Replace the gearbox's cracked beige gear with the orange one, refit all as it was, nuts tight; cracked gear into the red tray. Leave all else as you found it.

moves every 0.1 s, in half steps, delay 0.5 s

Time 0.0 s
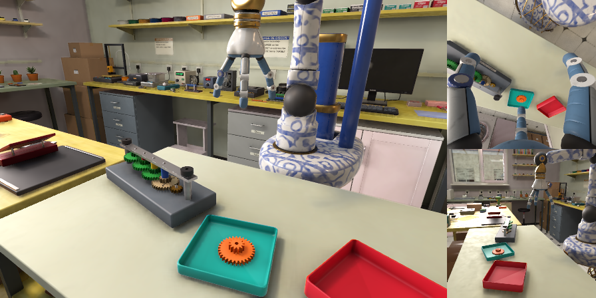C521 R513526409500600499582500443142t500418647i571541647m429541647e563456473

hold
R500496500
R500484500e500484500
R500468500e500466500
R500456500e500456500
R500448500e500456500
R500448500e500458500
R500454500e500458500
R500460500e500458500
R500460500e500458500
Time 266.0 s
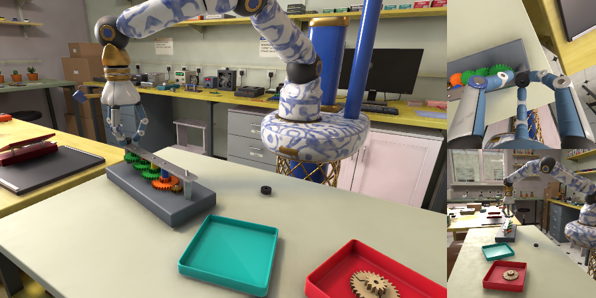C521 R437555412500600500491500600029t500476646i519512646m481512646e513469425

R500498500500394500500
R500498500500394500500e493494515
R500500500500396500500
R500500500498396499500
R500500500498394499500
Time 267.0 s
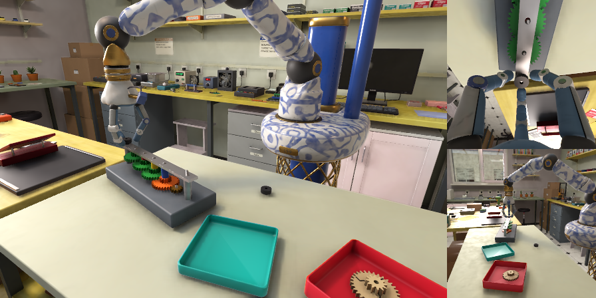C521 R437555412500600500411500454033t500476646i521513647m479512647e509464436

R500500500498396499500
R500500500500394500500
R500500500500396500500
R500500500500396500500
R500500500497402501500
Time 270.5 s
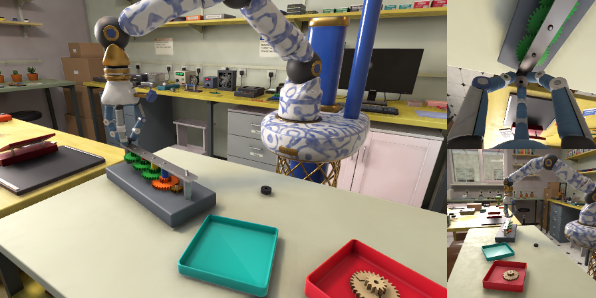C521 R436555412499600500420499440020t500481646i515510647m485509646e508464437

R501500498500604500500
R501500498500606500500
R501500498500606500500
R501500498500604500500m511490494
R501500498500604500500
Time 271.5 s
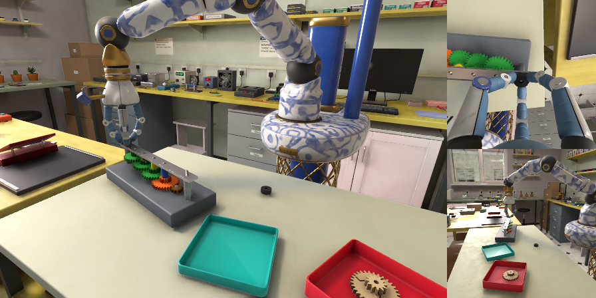C521 R436555412500600499474500597020t500481646i515510647m485510646e513469427

R498500499500604500500
R500500500500598500500
R500500500500562500500
hold
Rt500508497i490493495m508492495
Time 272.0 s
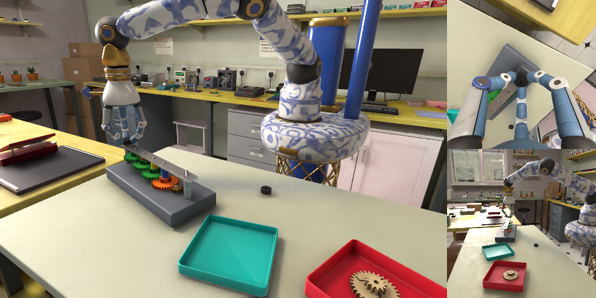C521 R437555412500600500566500575020t500481646i516510647m485509646e515473421

Rt500507497i492494496m506493496
Rt500505498i494495497m505494497
R498498499t500502499i498498499m502498499
R498498499500494500500t500500499i500501500m500501500
R500498500500480500500t500499500i501501500m499501500
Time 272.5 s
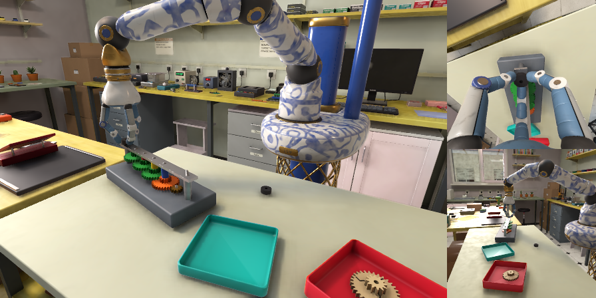C521 R437555412500600499598500519020t500481646i516509647m485509646e516475419

R500498500500462500500t500498500m498501500
R500498500500432500500t500498500i502500499e499494504
R500500500500406500500t500496500i503501499m497502500
R500500500500398500500i503501500
R499500502500394500500t500499500i503501500m497501500
R500500500500394500500
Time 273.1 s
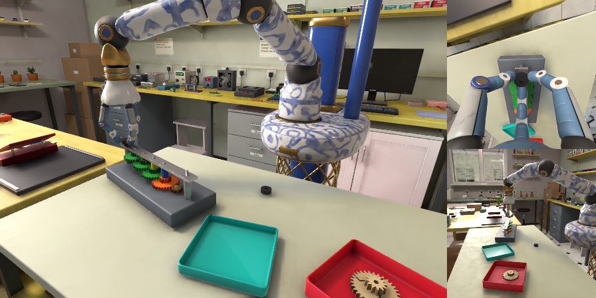C521 R437555412500600500596500529024t500479646i517511647m484510647e515475419

R500500500498394499500t500501500
R500498500498394499500t500499500m499500500
R501498503500394500500t500499500
R502498501500394500500
R500500500500394500500
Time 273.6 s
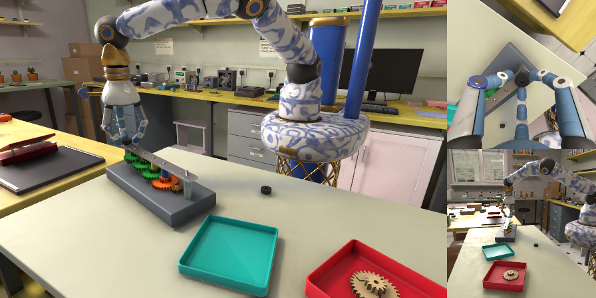C521 R436555412500600500538500592031t500476647i521512647m480512647e514472422

R500500500498394499500
R500500500498394499500e492494516
R500500500500394500500
R500500500500396500500
R500498500500394500500
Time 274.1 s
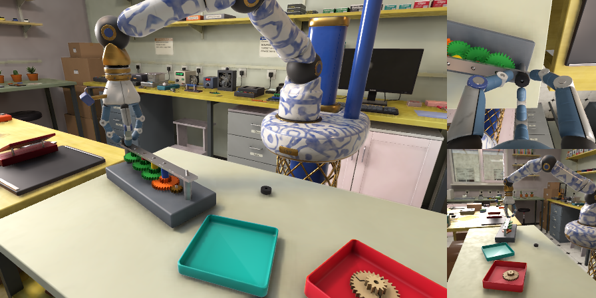C521 R437555412500600500444500583033t500475646i522512647m479512647e512468428

R500500500498394499500
R500500500499394497500
R500498500500394500500
R500498500500394500500
R500500500500396500500
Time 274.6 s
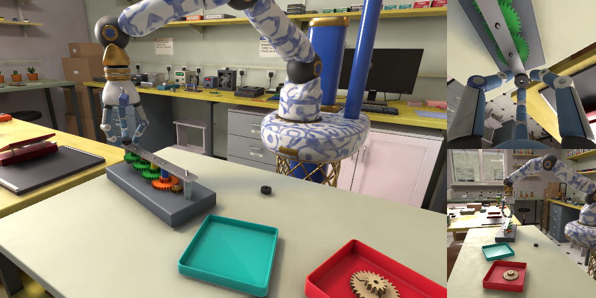C521 R436555412500600500400500498033t500475646i522512647m479512647e510465433

R500502500500396500500
R500500500498394499500
R500498500498394499500
R499500502500394500500
R500500500500394500500
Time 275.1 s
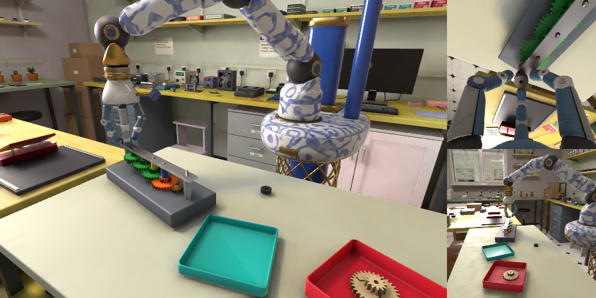C521 R436555412500600500447500415033t500475646i522512647m479512647e508464439

R502500501500394500500
R502500501500394500500
R500500500500394500500
R500500500498394499500
R500500500498394499500e492504516
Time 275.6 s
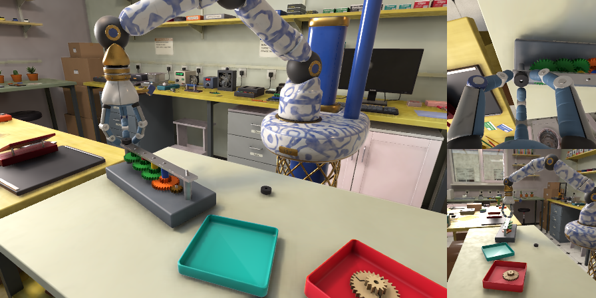C521 R436555412500600500542500409033t500475646i522512647m479512647e505463445

R500498500500396500500
R501498498500402500500
R500500500498438499500
R499500502
R500500500499496502500
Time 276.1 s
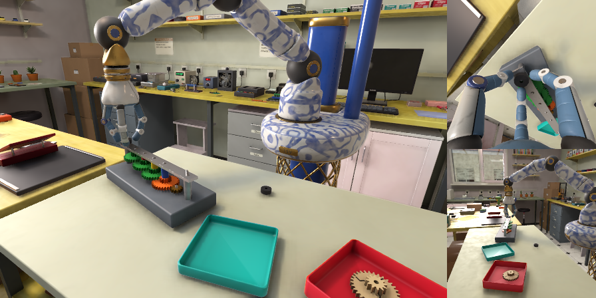C521 R436555412500600500599500485033t500475646i522512647m479512647e502464451

hold
R500498500
Rt500503500i497498500m503499500
R500500500501502498500t500505500i495497500m505497500
hold
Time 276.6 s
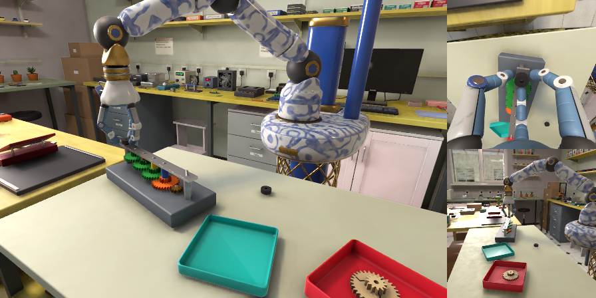C521 R436555412500600500591500541033t500475646i522512647m479512647e500465454

R500502500500502500500t500505500i495497500m505497500
R500500500500504500500t500505500i499500500m505497500
R500500500500504500500t500501500i497499499m502499499
R500500500500506500500t500504497i492496496m506496496
R502500501500518500500t500507496i488493494m510494494
R500500500500536500500i489494495m509495495
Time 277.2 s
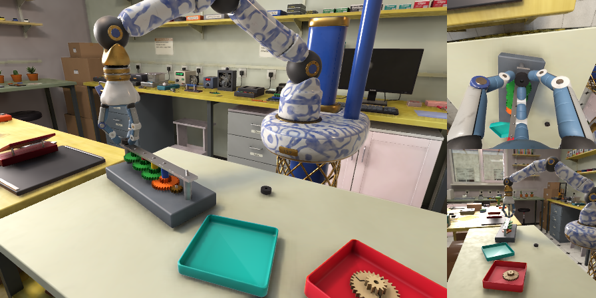C521 R436555412500600500591500541025t500479647i518511647m483510647e500465454

R500500500500568500500i490495496m508495496
R500500500502596501500i490496496
R500500500502608501500
R500500500502610501500t500508497i488495495m510494495
R500500500501612498500t500509496i487494494m511493494
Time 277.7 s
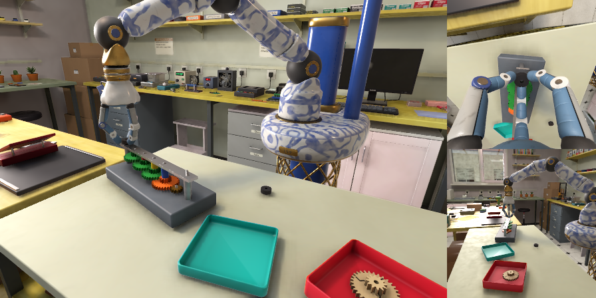C521 R436555412500600500594500534022t500481646i517509647m485509646e500465454

R500500500501612498500m512493494
R500500500502612501500i487494494
R502500501502612501500
R502500501502612501500
R501500498502612501500
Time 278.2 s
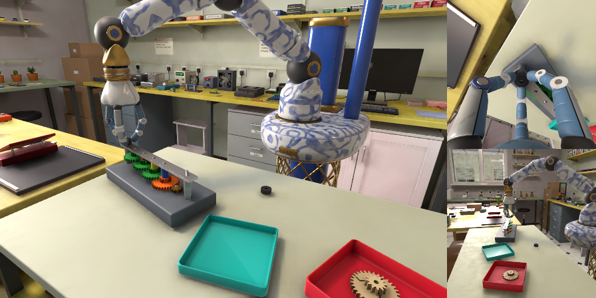C521 R436555412500600500588500452021t500481646i517509647m485509646e503464449

R501500498500610500500
R502500501500610500500
R502500501500612500500
R501500498502612501500
R501500498503612499500
